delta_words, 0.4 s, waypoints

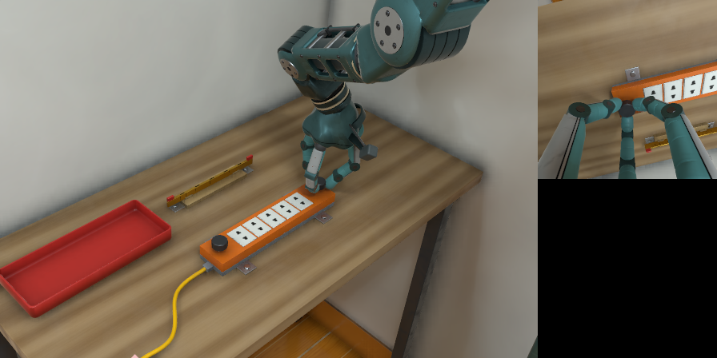R 124 684 893, -11 99 -1, -99 -11 -3, 18, tips 0 -18 152, 15 8 151, -14 8 151. Base. Camera 733, 3 61 79, 100 -5 0

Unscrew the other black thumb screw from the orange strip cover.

R down 1 near 1 tipaway 1 ccw 55 close 14t500515492i483489489m516490490 B500500500
